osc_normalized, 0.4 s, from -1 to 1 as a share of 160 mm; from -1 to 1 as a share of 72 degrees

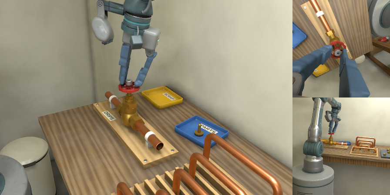R 457 -38 160, -14 16 -98, -73 64 21, 26. Camera 164 -662 458, 44 77 -46, 87 -49 0

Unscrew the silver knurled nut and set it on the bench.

[0.060, 0.010, -0.001, 0.008, -0.001, -0.711, 0.41]
